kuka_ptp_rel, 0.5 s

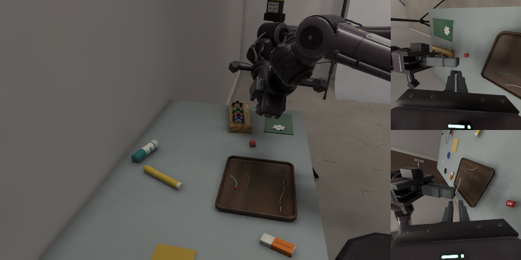R joints 87 12 -80 59 -54 41 -57, 572 149 136, -19 87 -46, 37 -37 -85, 12. L joints 98 56 -84 88 -63 28 139, 595 173 149, 24 -65 -72, -1 74 -67, 4. Torso joints 574. Camera 591 947 462, 19 -87 -44, -98 -22 0

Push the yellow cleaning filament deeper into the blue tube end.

R: PTP_REL {A1 -7.37, A2 0.33, A3 6.36, A4 -0.18, A5 6.36, A6 3.16, A7 -0.28}
L: PTP_REL {A1 11.33, A2 -8.07, A3 -8.38, A4 -6.08, A5 -10.74, A6 -0.98, A7 -2.05}
L: GRIP(5.3)
